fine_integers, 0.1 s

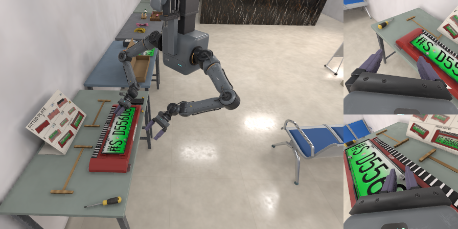R 519 -192 98, 90 17 -41, 20 -98 2, 26. L 515 238 196, 84 -9 -53, -10 -99 1, 94. Base. Camera 1020 943 1100, -53 -54 -66, -72 69 1
51945,-19237,9829,-25463,-2706,-16570,2585,51508,23760,19623,26988,-1312,14950,9400,0,0,0

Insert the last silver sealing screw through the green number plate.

51355,-19475,11442,-25538,-2856,-16411,3584,51519,23751,19626,26988,-1311,14951,9400,2,2,3
